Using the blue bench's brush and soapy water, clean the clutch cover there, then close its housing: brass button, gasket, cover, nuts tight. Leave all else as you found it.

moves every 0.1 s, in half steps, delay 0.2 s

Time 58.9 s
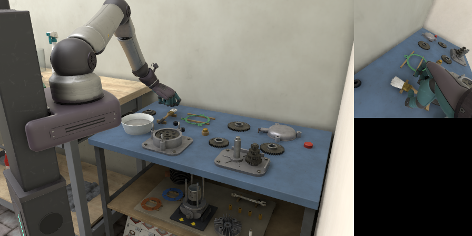C522 R493624598510596527593500463024t516520606i516574608m506544574r490540566l479539560e449510533

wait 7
Rt500500501i500501501
Rt501496507i499506509
Rt501486515i498518516
Rt500475516i499524515
Rt499474510i500524507
Rt501481503
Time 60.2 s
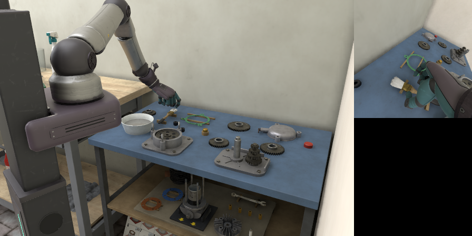C522 R493624598510596527593500463038t518512617i515586621m506544574r490540566l479539560e449510533

Rt499492500i501506499
Rt498496499
hold
hold
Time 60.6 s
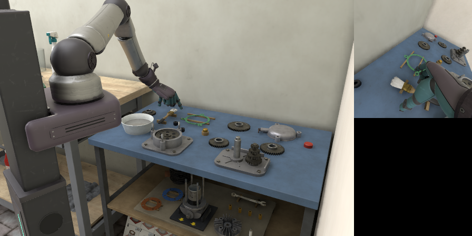C522 R493624598510596527593500463071t517489623i515605624m506544574r490540566l479539560e449510533

hold
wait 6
R499482497t500514502i499487502
R503466495501498503500t500517502i499483502
R515450478508492510500t500516501i499485501
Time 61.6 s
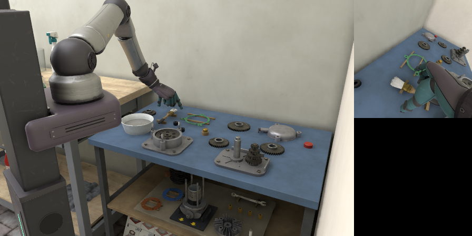C522 R493624598510596527593500463072t515488623i516605624m506544574r490540566l479539560e449510533

R533448455514484522500t500511500i500490500
R558460425524472536500t500511500i500490500
R576478402531462547500t500514500i500489500
R584492386532458546500t500512500i500490500
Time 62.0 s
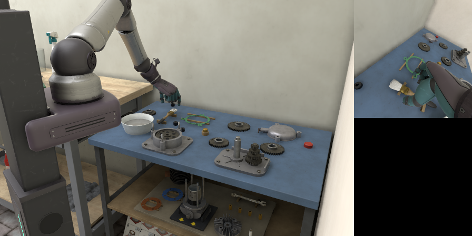C522 R495618595504595530594506467045t515506625i515588626m506544574r490540566l479539560e452501529

R582498382531458536500t500500499i500499500
R577500383527466518500t501504499i501494499m500500499r500500499l500500499
R573502385521474502500t500502500i500495500m500500501r500500501l501500500e507494490
R566500392517484485500i500495500r500500501e446512541
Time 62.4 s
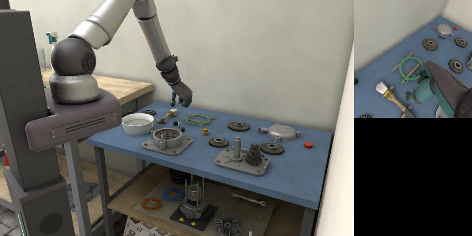C522 R508615579473586544594533492027t515518624i515577626m506544574r490540566l479539560e472488513

R562498397515494471500t500499500i500499500m500500501r500500501e420534569
R561502406515502460500t500506499i500493499m500500499r500500499l500500499
R560510410515510452500t500502500i500499500m500501500r500500499l499500500
R551524424514512454500m500501500
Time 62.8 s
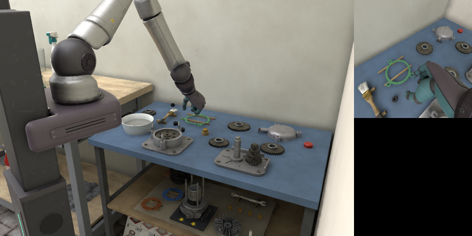C522 R519616560471582549595530507024t515520624i515573626m506543574r490540566l479539560e468489516

R534534446510510463500i500503500m500500501e449610565
R518536469506506477500l501500500e472586541
R507530486l501500500e483556525
R502518494
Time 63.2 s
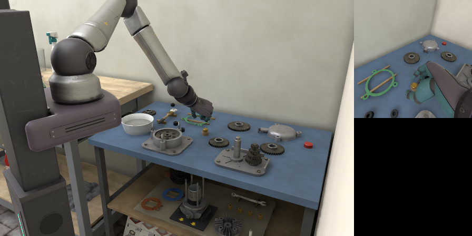C522 R529619547494582556600505503021t515522624i515572625m506544574r490540566l478539560e456505530

hold
hold
hold
hold
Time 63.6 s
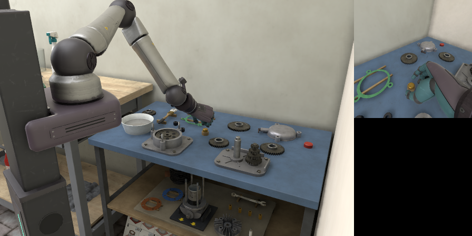C522 R530623545499582557600500502022t515522624i515572625m506544575r490540566l479539560e454512533

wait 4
R508508498
R516518501
R521528502
R518532502
R509532501
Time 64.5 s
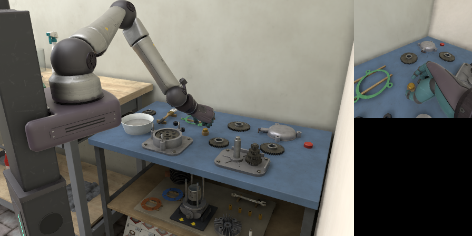C522 R531624546499582557600500502022t515522624i515572625m506544575r490540566l479539560e455513533

R503530499
R499524497
R499516497
R501508498
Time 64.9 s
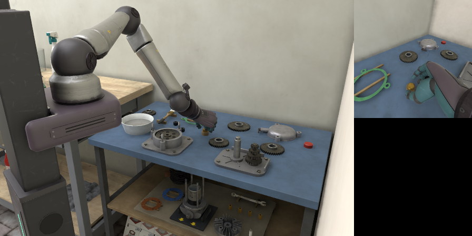C522 R533630546499582557600500502022t515522624i515572625m506544575r490540566l479539560e458518533

hold
hold
hold
Rt500505500i500496500
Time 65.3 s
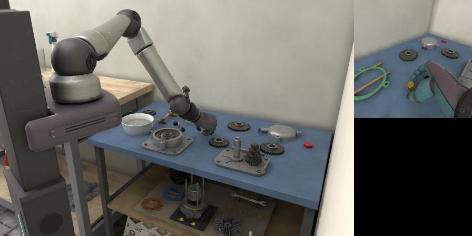C522 R533632546499582557600500502022t515522624i515572625m506544575r490540566l479539560e459521534

hold
Rt500505500i500496500
Rt500504500i500496500
Rt500504500i500496500
Rt500504500i500496500
Rt500504500i500496500
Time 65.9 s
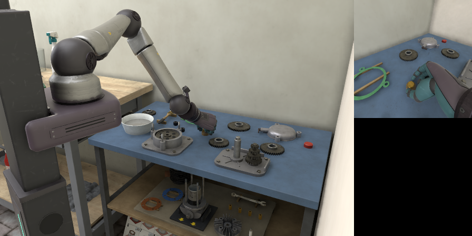C522 R533632546499582557600500502014t515527624i515568625m506543575r490540566l479539560e459521534

Rt500499500i500496500
Ri500496500
Rt500504499i500497499m500500499
R499500497t501511497i501494498m500500497r500500498l500500498
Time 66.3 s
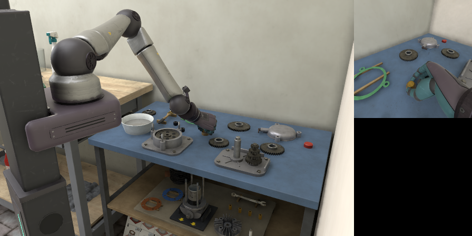C522 R533632546499582557600500502010t515529625i515564626m506543575r490540566l479539560e459521534

Rt501517495i501489496r500500497
R499496497i502488496m500500497l501500497
R499486497t501514496m500500497r500500497e496492499
R499470497m500500497r500500497l501501497e492476497
